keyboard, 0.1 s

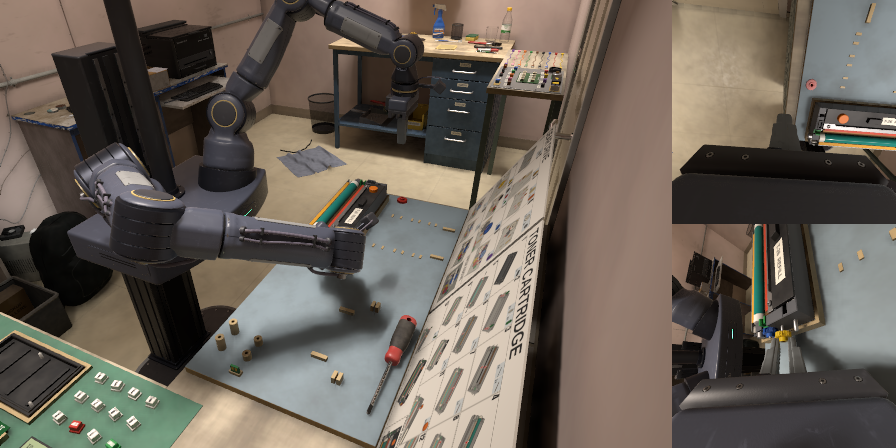R -39 585 788, -20 57 80, 67 67 -31, 11. L 165 469 1115, 0 100 0, -42 0 -91, 0. Base. Camera 636, -1 55 83, 100 2 0

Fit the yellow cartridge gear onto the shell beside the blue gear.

R> x11
